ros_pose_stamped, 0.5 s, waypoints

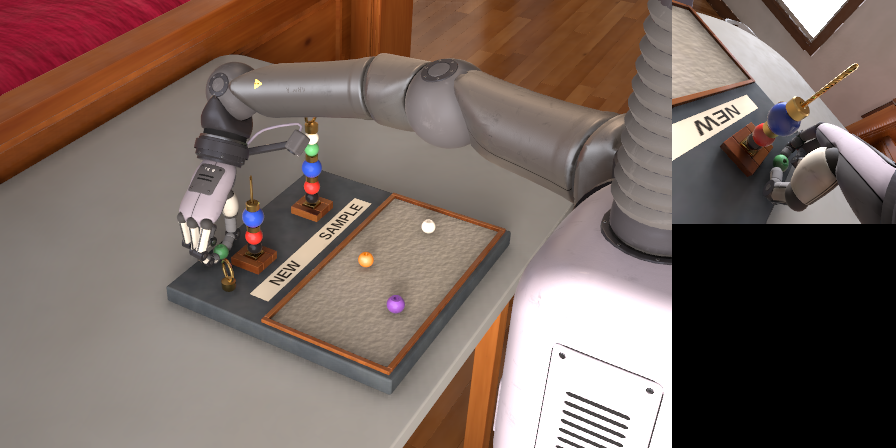R 576 -184 22, -9 -1 -100, -9 100 -1, 8, tips 14 23 91, 15 51 92, 5 37 62, -8 34 56. Base. Camera -45 527 713, 44 -70 -57, -84 -54 1
pose: {position: {x: 0.5764, y: -0.1843, z: 0.0222}, orientation: {x: 0.045, y: -0.998, z: 0.005, w: 0.044}}
gripper: {position: 0.0081}
thumb: {thumb_x: 0.0143, thumb_y: 0.0232, thumb_z: 0.0908}
index: {index_x: 0.0148, index_y: 0.0510, index_z: 0.0925}
middle: {middle_x: 0.0053, middle_y: 0.0369, middle_z: 0.0619}
ring: {ring_x: -0.0085, ring_y: 0.0339, ring_z: 0.0555}
base: {forward: 0.0000, left: 0.0000, turn_left: 0.000}

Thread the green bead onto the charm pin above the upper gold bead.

pose: {position: {x: 0.5764, y: -0.1843, z: 0.0382}, orientation: {x: 0.045, y: -0.998, z: 0.003, w: 0.044}}
gripper: {position: 0.0000}
thumb: {thumb_x: 0.0144, thumb_y: 0.0273, thumb_z: 0.0890}
index: {index_x: 0.0158, index_y: 0.0470, index_z: 0.0895}
middle: {middle_x: 0.0054, middle_y: 0.0369, middle_z: 0.0567}
ring: {ring_x: -0.0084, ring_y: 0.0339, ring_z: 0.0511}
